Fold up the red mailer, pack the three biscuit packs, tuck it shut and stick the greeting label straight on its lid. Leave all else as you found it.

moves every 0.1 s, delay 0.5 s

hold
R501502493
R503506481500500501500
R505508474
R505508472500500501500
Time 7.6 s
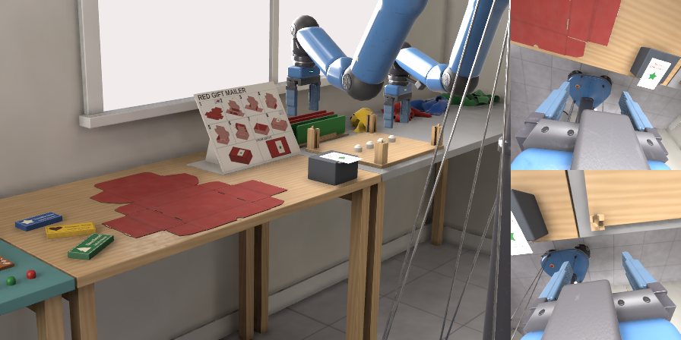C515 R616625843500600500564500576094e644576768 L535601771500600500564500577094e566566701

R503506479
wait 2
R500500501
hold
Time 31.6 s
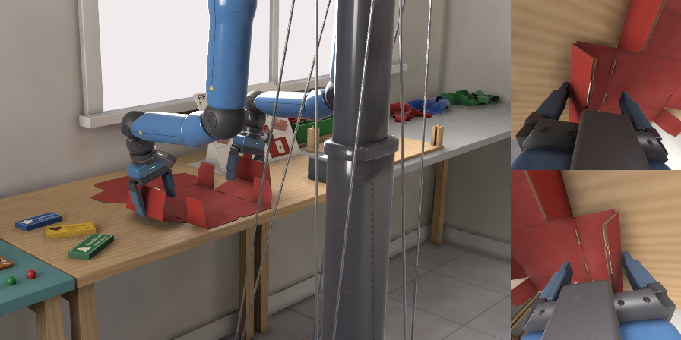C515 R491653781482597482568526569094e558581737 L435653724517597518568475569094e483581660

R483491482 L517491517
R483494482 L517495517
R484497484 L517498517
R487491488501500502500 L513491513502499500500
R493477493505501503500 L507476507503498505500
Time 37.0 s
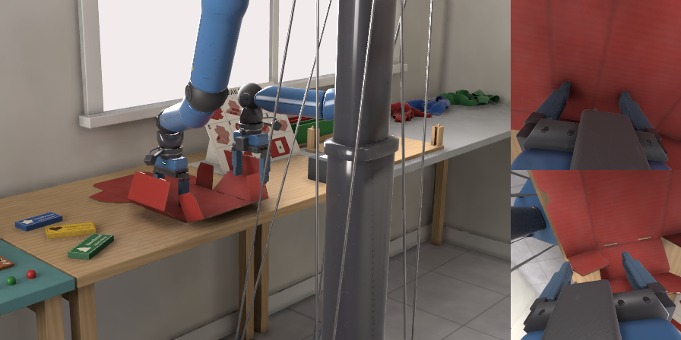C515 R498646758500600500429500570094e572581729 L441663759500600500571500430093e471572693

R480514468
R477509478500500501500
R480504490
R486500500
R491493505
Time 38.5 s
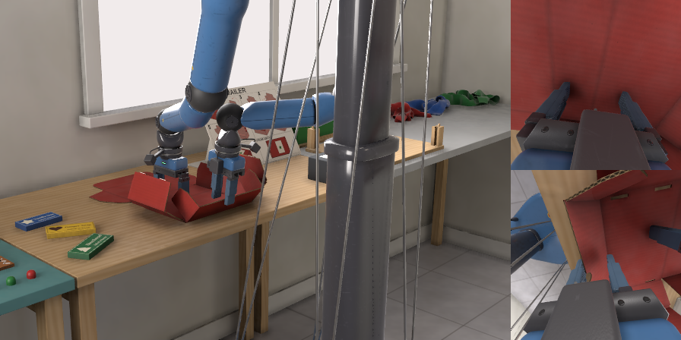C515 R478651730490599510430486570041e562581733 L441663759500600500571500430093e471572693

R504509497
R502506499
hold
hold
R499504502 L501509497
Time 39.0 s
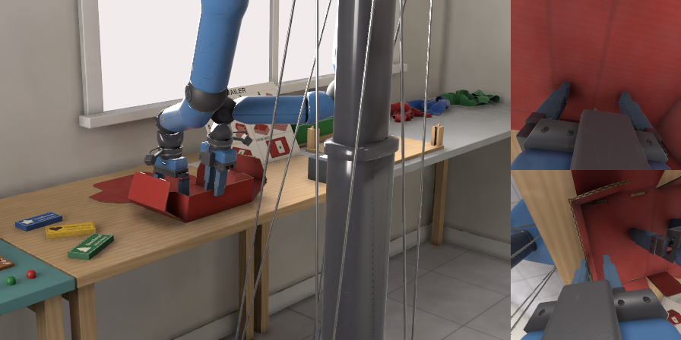C515 R473649735488599512430483569021e559581733 L441663759500600500571500430093e471572692

R500504501 L498504498
R500505501499500499500 L495492499500500500500
R499505502497500497500 L492480500500500501500
R498506503495500495500 L483481500503500503500
R498506503494500494500 L473491496505500505500
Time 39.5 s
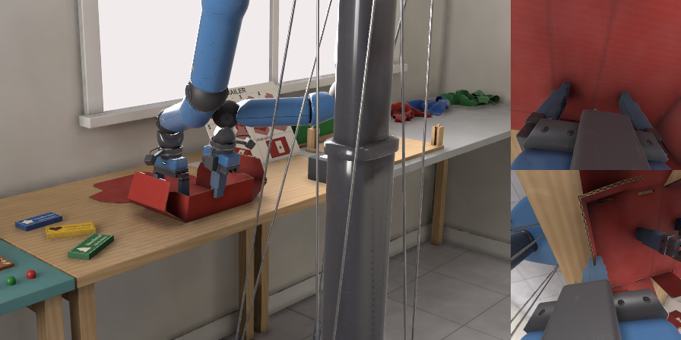C515 R475650733488599512430483569002e560581733 L441663759500600500571500430093e471572693

R498507504494500493500 L466498492505500505500
R498507503494500494500 L464501489504500505500
R499507502496500496500 L469503484
R500507501 L478503480501499501500
L493502482
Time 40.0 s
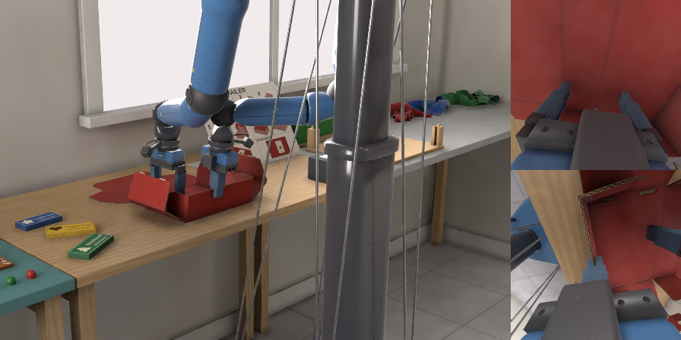C515 R474650733492599508429488570002e558581733 L438657759498600502571503430094e471574689

L506500486500500500500
L509495491
L508491493
L509489492498500498500
L512487489496500496500
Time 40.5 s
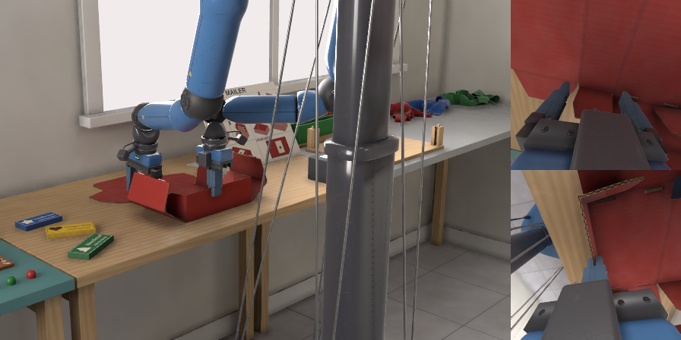C515 R473650734499600500429499570002e553581733 L421657751491599508571512430094e469575683

L516486487495500495500
L520487485494500494500
L522489483494500494500
L523493481495500494500
L523499480496500496500
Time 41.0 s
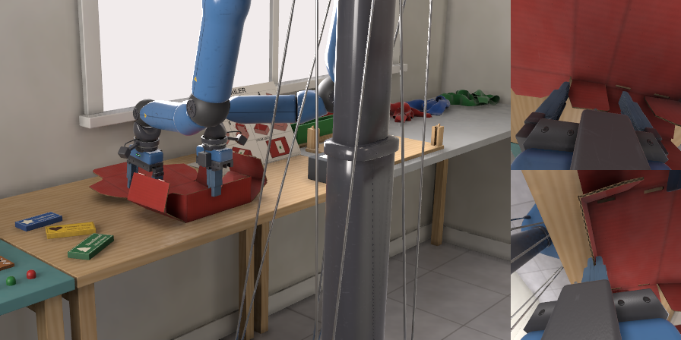C515 R473650734499600500429500570002e553581733 L424652747491599509571513430094e473578677

L522504480
L520508482
L516512484497500497480
L510513488
R500506501499501499513 L505514491
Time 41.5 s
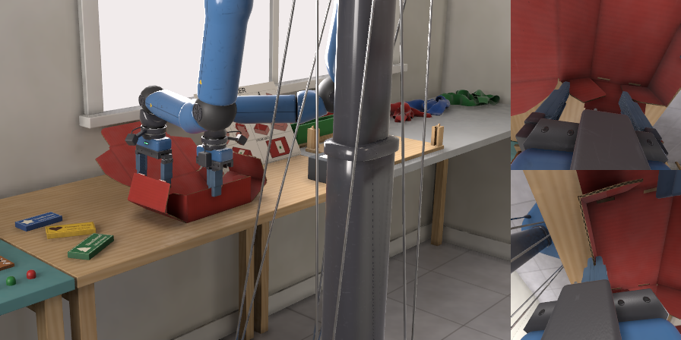C515 R473650734500600500428500570002e552581733 L433644740497600503571504430094e477579671

R499503502 L502513495
R498500503499501499518
R497498502500501500500
R498496501500501500530
R499484501
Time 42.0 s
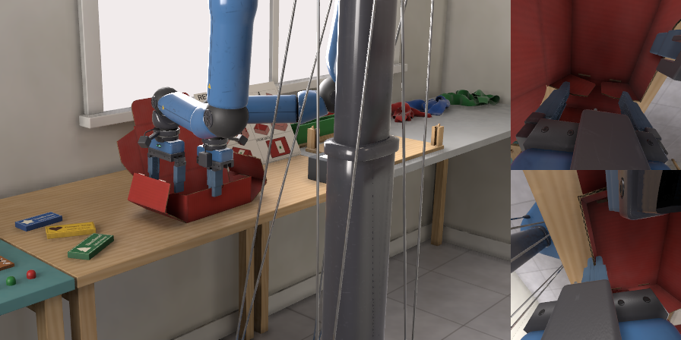C515 R473650734499600501428499570002e553581733 L441644732497600502571504430093e483581662

R500470502499501500540
R502469507497507503540
R505474513495515506531
R509480519493522508500
R511484523492526510500
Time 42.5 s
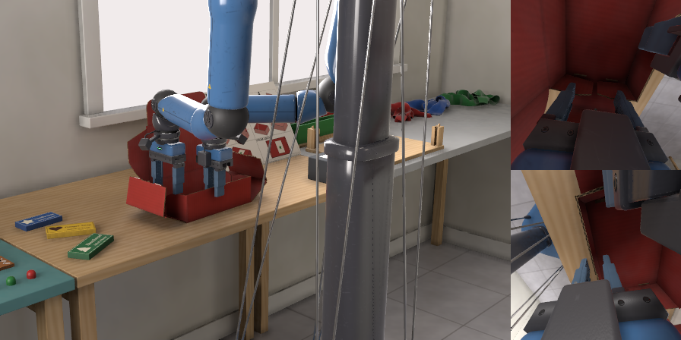C515 R473649735500600500429500570034e552581733 L442645730499600500571501430074e483581662

R511485524491528511500
R511485525491528511500
R510486527491528511500
R509488529491528511500
R508490532490528511500
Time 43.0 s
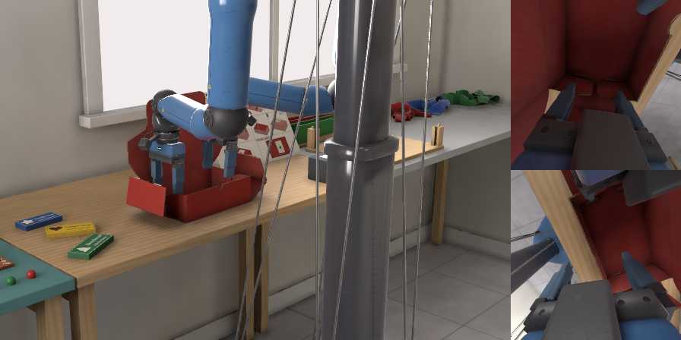C515 R476634740490599494445500584094e560581733 L442645730499600500571501430074e483581662

R507492534490528511500
R507495537490527511500
R506497541490527511500
R505498543490528511500
R505499543489527511500
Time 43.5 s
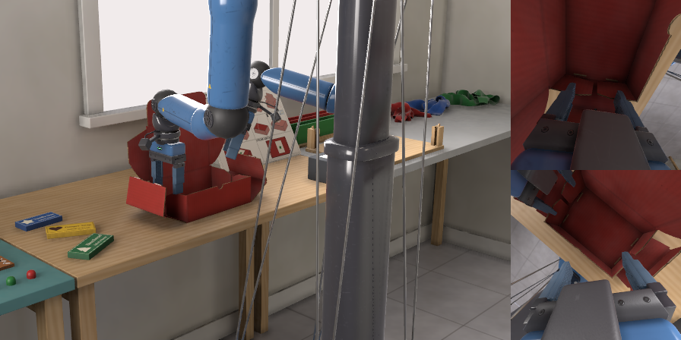C515 R483626754464593490496510599094e576580727 L442645730499600500571501430074e483581662

R507505541488525511500
R507512538488522512500
R507525528487514512500
R507537518486506512500
R506540512487503511500
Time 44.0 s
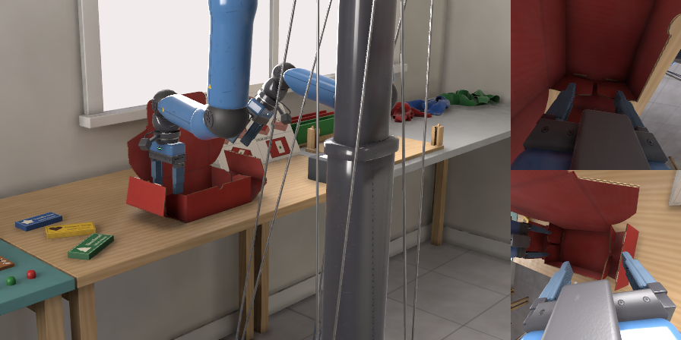C515 R488622775440580498542533585094e577579718 L442645730499600500571501430074e483581662

R506535509490501510500
R503521505494500506500
hold
hold
hold
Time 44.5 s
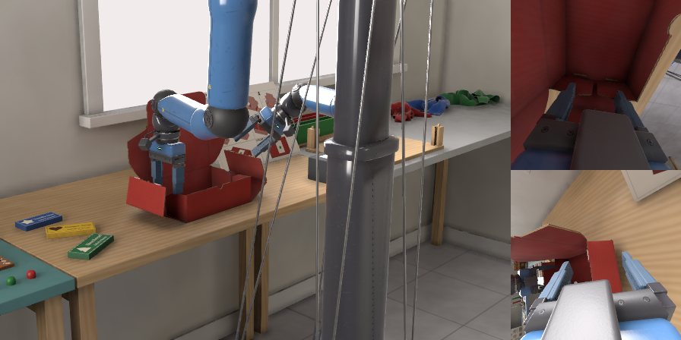C515 R493633792423564501554563556094e569580719 L442645730499600500571501430074e483581662

hold
hold
R498502500
hold
hold
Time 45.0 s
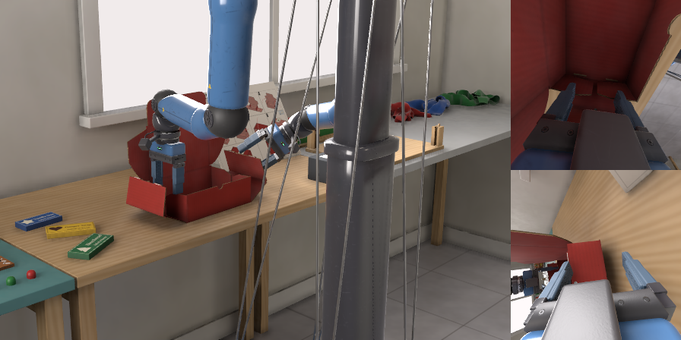C515 R495642794417556496547574548094e565581725 L442645730499600500571501430074e483581662

hold
R491510493
R483518485
R481512482
R482499483
R482486484
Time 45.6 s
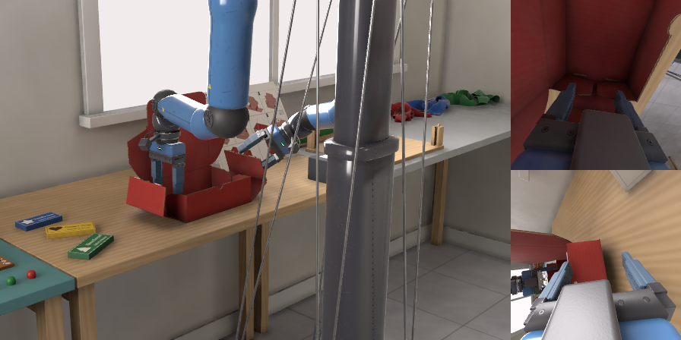C515 R495642794417556496548574548094e565581725 L442645730499600500571501430074e483581662

R483478484
R484478486495500505500
R486484488490500509460
R489498492489500510460 L499508500
R492510495490500509460
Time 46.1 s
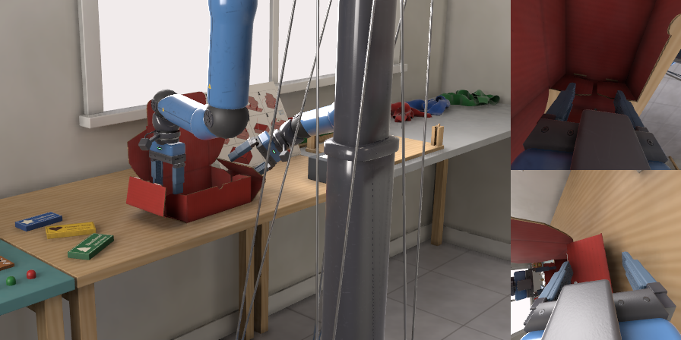C515 R487645786417556496548573548094e569580722 L442645730499600500571501430074e483581662

R496510498494500506460
R498504500498500502472
hold
R498500500
hold
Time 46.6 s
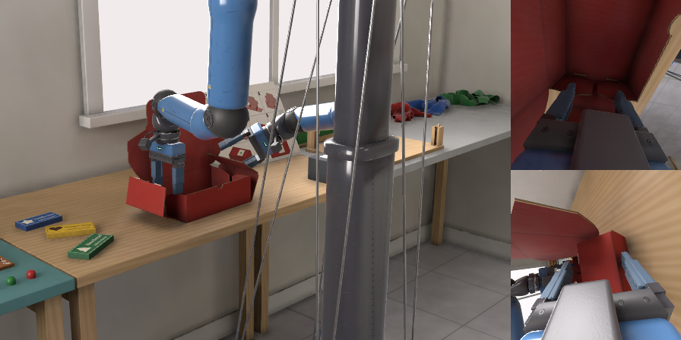C515 R480638779412547491540583540084e570580722 L442645730499600500571501430074e483581662

R498502500502500498500
R497509498510499490500
R496516497518499482500
R495518497521500479500
R495519497522500479500
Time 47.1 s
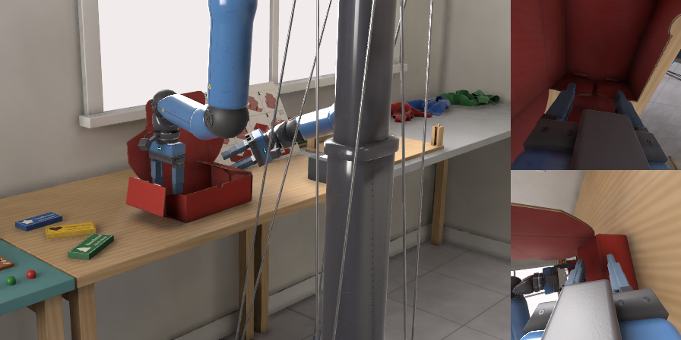C515 R479640779410541489535587535042e568581724 L442645730498600500571501430074e483581662

R495518497521500480500
R496516498520500481500
R496516498519500481500
R495516497517500482500
R495514498516500484500
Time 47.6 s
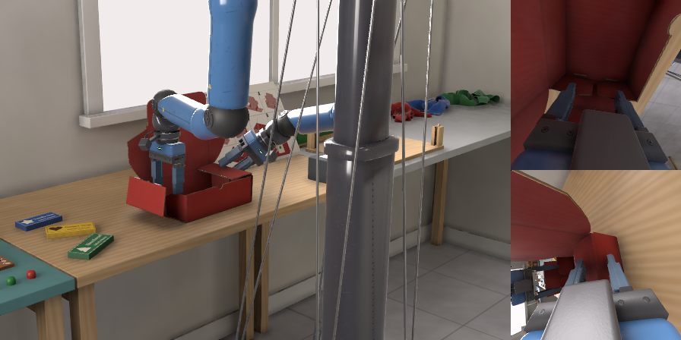C515 R478646777422562500553566553042e573580722 L442645730499600500571501430073e483581662

R500510502516500484500
R503508506516500484490
R504506507514500486500
R504503507511500488483
R504502506506501493500
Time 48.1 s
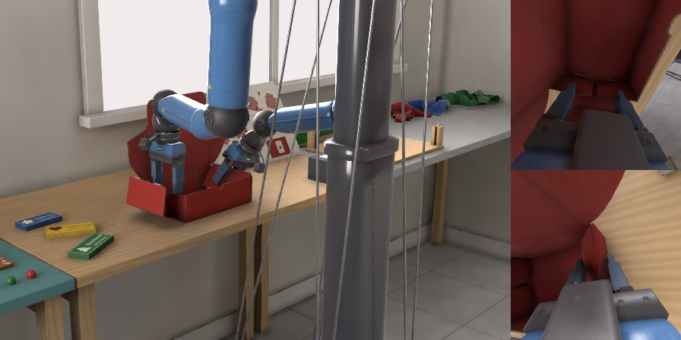C515 R476654775448581527569520570043e575580727 L442645730499600500571501430073e483581662

R502502504502501497490
R502502504501501498490
R503502505
R505501507
R506501508
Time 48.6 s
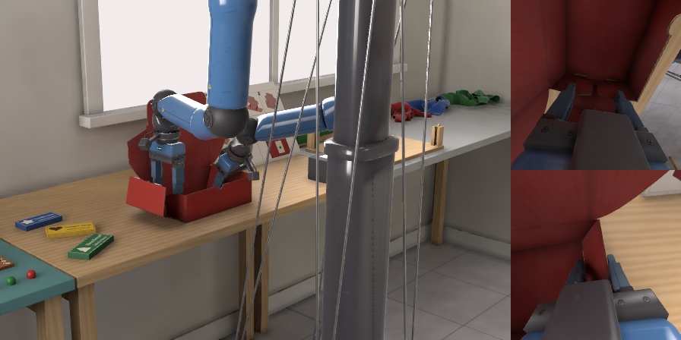C515 R478657777470581550569482570038e568581732 L442645730499600500571501430073e483581662

hold
R504502506502501498490
R503502505502501498490
R503503505
R504505505503501497495
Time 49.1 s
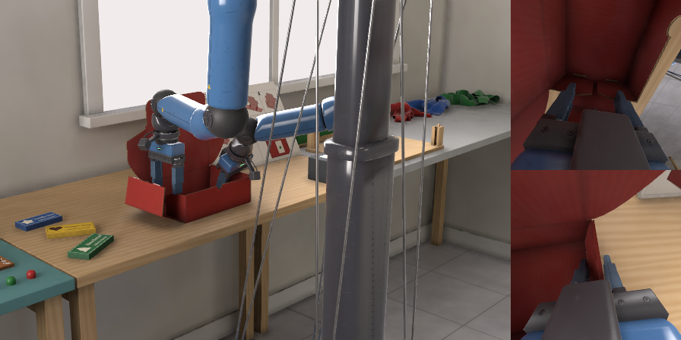C515 R479656778471581551569481570029e569581732 L442645730499600500571501430073e483581662

R504508505504501496500
R504509505505502495500
R505512506506502495500
R505516506506502494500
R506519506506502494510
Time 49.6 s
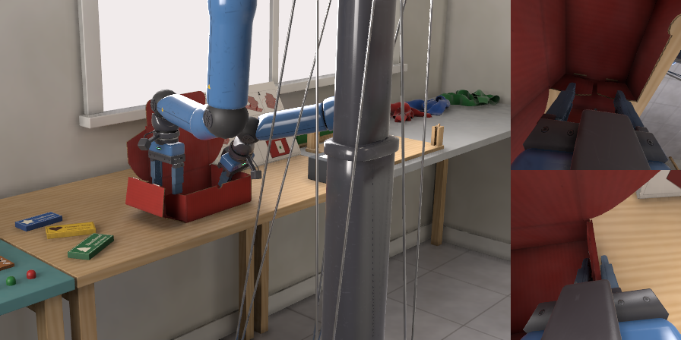C515 R479656779470582549568482571020e569581731 L442645730499600500571501430073e483581662

R506521507505502494504
hold
R502514505504501499500
hold
hold
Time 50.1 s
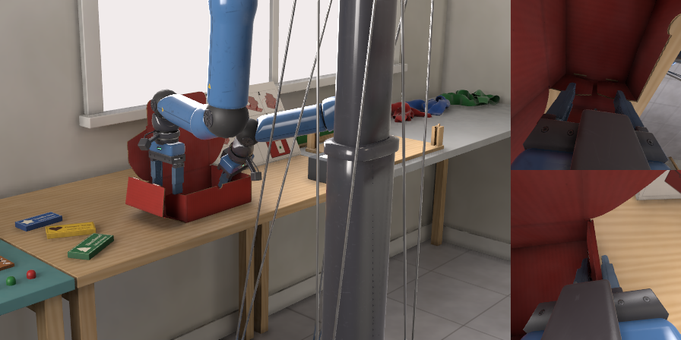C515 R480658779473581552567477570030e567581732 L442645731499600500571501430073e483581663

hold
R503514506503502501497
hold
hold
R502509505505501500496 L500496499
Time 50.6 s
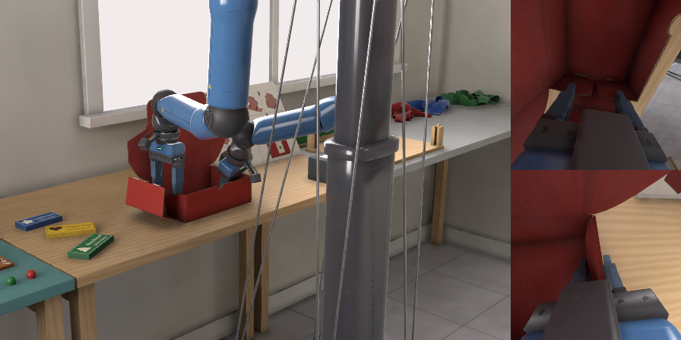C515 R480659779477581554566472570029e565581733 L442645731499600500571501430074e483581663

R501505504505501499508 L500483499500498499520
R501504504 L499472500503493498500
L499470497505487496500
L498473494508480494500
L497478493511475493500
L495482493511473492500
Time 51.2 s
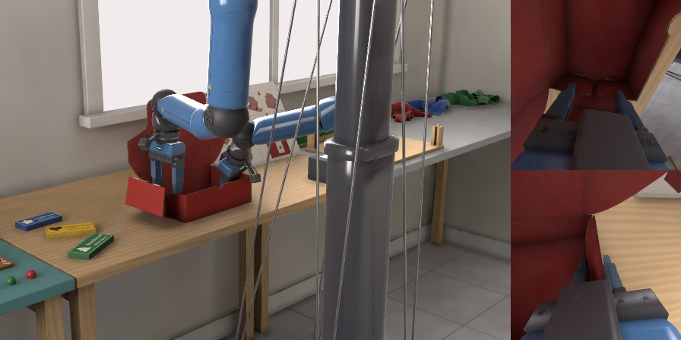C515 R480659779477581554567473570029e566581732 L442645730499600499571500430074e483581662

L494484494511473491500
L492488496511473491500
L490493497511473491500
L489496499512473491500
L488498499512473491500
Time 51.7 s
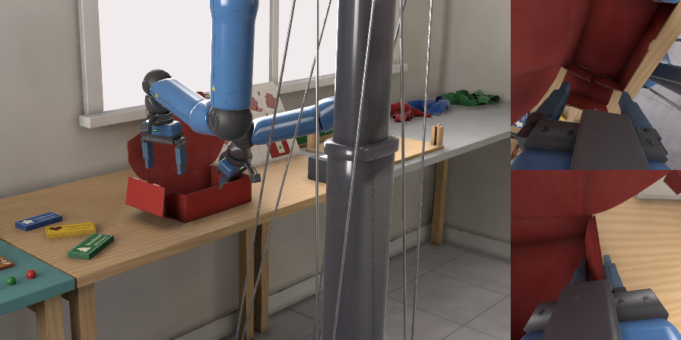C515 R480659779477581554566472570030e566581732 L441630728506599513589501454094e486581657

L487499499511474491500
L486499499511474490500
L486499499512474490500
L485500499512474490500
L485504498512474490500
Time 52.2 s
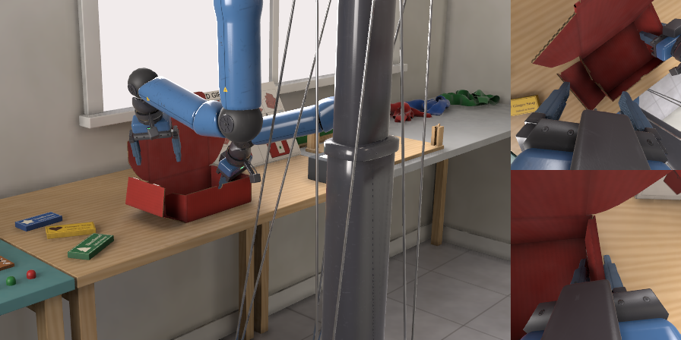C515 R480659779477581554566472570030e566581732 L437623725509592539599489504094e492581652

L485509496513476488500
L486521494514482487500
L487534493514489486500
L488541492513495486500
L491541494512499488500
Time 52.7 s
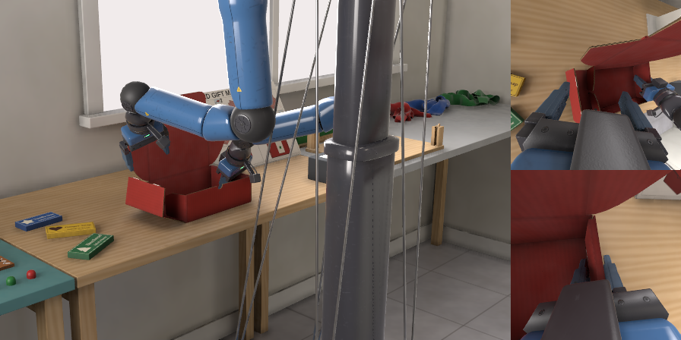C515 R480659779477581554566472570030e566581732 L429622724500579561581464546094e499580650

L502534503507500493500
L513524513
L518511518
L518499519
L516486518
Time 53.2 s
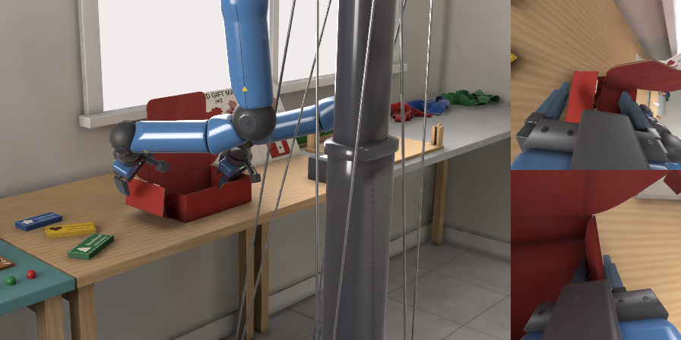C515 R480659779478581554566472570030e566581732 L422636721499562578552433553094e497581654

L515478517501500499500
L514478515505500495500
L512484513510500491460
L509498510511501490460
L505510507510501491460
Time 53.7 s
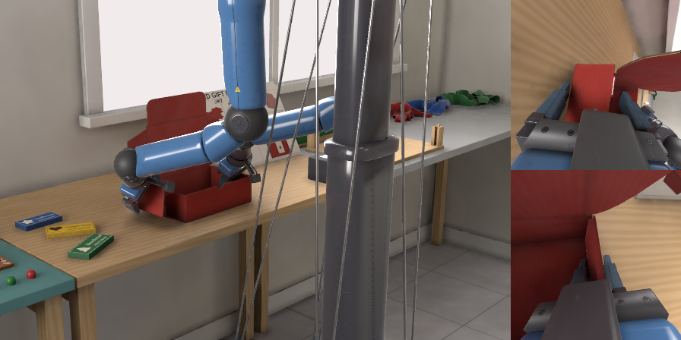C515 R480659779478581554566472569030e566581732 L428646727502557582548427549094e495581653

L502509504506500494500
L500504502502500498460
L500501501500500500465
hold
hold
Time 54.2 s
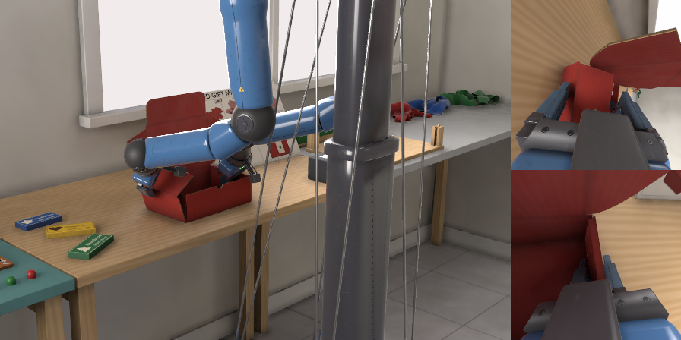C515 R480659779478581554566472569030e566581732 L436638734508547588540418540094e498580651

L500502502498500501500
L502509503490500509500
L504516504481500517500
L504519504477500521500
L504520505476500522500
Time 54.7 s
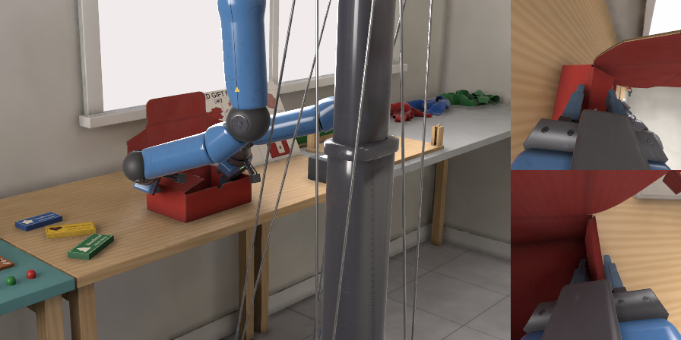C515 R480659779478581555566472569030e565581732 L436640735510542590536414536042e496581653

L502519505477500522500
L502518504479501520500
L502516505481501518500
L504515506483500516500
L503513504484500515500
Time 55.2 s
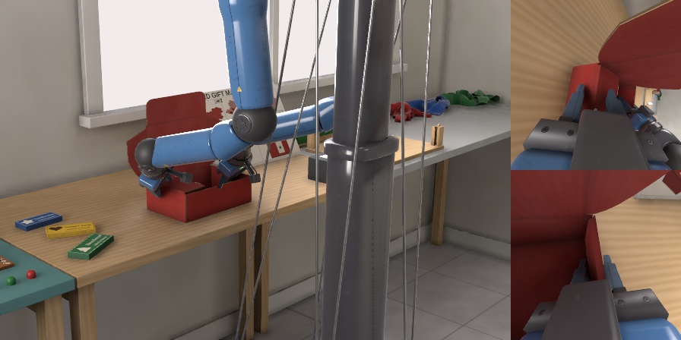C515 R480659779478581555566472569030e565581732 L438646736498563577553435554042e499580648

L499511500484500514500
L495509498485500513490
L494507497486500512500
L495504497490500509490
L496503498495500504500
